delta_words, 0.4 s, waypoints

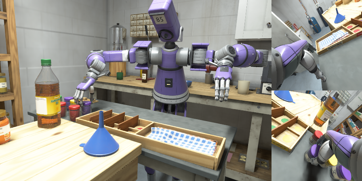R -259 263 1006, 0 100 0, -55 0 -84, 54, tips 15 11 124, 21 81 126, 4 79 125, -12 79 121. L 365 171 823, -3 100 -8, 39 9 92, 96, tips 15 12 123, 21 -106 124, 4 -106 125, -12 -107 121. Base. Camera 333, 0 18 98, 100 -3 0

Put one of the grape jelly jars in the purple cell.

R right 0 close 10t500511499i500492499m499496499r500495500 Lt500500500i500500500m500500500r500500500 B500500500
